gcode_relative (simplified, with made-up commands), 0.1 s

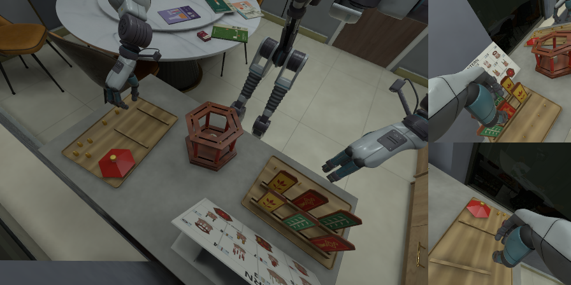R 691 -332 116, 0 -1 -100, 100 -9 0, 28, tips 21 34 153, 33 82 155, 9 82 154. L 567 404 255, 0 -1 -100, -91 41 -1, 40, tips 22 -28 153, 34 -88 155, 9 -88 154. Base. Camera 970 216 704, -48 -24 -85, -57 81 9

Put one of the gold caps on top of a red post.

T1 G91 G1 X6.7 Y-18.1 Z-10.9 A0.2 B-0.1 C1.1 S28.0
T2 G91 G1 X0.0 Y0.0 Z0.0 A0.0 B0.0 C0.0 S40.3
